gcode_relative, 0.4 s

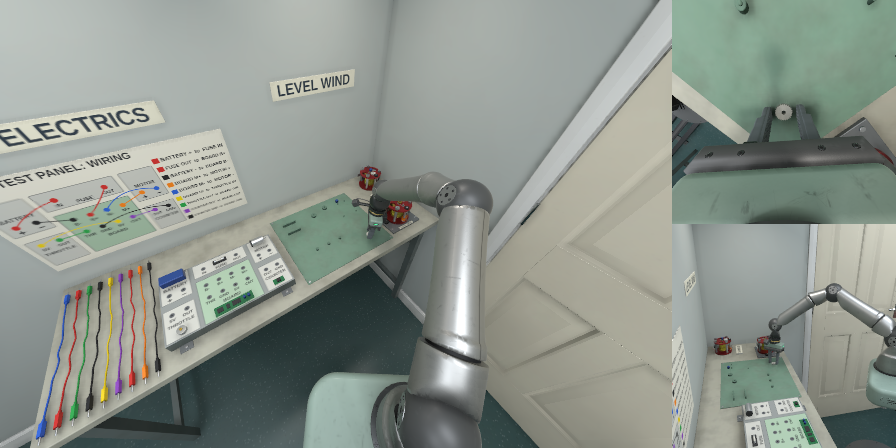R 664 34 15, 0 11 -99, 100 -6 0, 35. Head 2 45. Camera 13 153 719, 70 3 -71, 4 -100 0

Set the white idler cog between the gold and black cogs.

G91 G1 X0.0 Y0.0 Z0.0 A0.0 B0.0 C-0.5 S0.0
